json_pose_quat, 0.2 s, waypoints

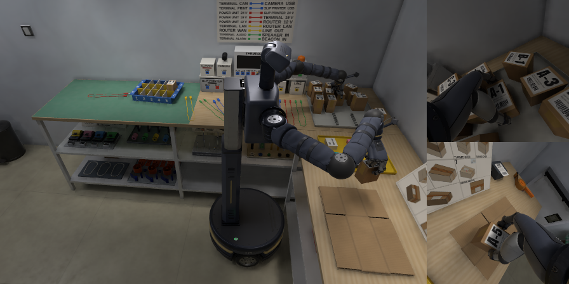R 494 -318 223, -4 16 -99, 25 -95 -17, 48, tips 15 15 124, 24 79 125, 6 79 125, -10 43 56, -22 41 51. L 672 583 86, 26 -2 -97, -6 -100 0, 84, tips 15 3 125, 23 -96 126, 6 -96 125, -10 -40 66, -21 -39 60. Base. Camera -146 -1239 1091, -4 78 -62, 100 3 -3
{"right": {"position": [0.494, -0.318, 0.223], "rotation": [0.084, -0.988, -0.128, 0.011], "gripper": 0.048, "thumb": [0.015, 0.015, 0.124], "index": [0.024, 0.079, 0.125], "middle": [0.006, 0.079, 0.125], "ring": [-0.010, 0.043, 0.056], "little": [-0.022, 0.041, 0.051]}, "left": {"position": [0.672, 0.583, 0.086], "rotation": [0.005, 0.991, -0.032, 0.129], "gripper": 0.084, "thumb": [0.015, 0.003, 0.125], "index": [0.023, -0.096, 0.126], "middle": [0.006, -0.096, 0.125], "ring": [-0.010, -0.040, 0.066], "little": [-0.021, -0.039, 0.060]}, "base": [0.000, 0.000, 0.000]}

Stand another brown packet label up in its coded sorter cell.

{"right": {"position": [0.494, -0.318, 0.224], "gripper": 0.034, "thumb": [0.017, 0.040, 0.119], "index": [0.023, 0.066, 0.123], "middle": [0.006, 0.066, 0.122], "ring": [-0.011, 0.044, 0.055], "little": [-0.021, 0.041, 0.051]}, "left": {"position": [0.672, 0.583, 0.087], "gripper": 0.074, "thumb": [0.015, -0.003, 0.125], "index": [0.023, -0.090, 0.125], "middle": [0.006, -0.090, 0.125], "little": [-0.021, -0.039, 0.059]}}
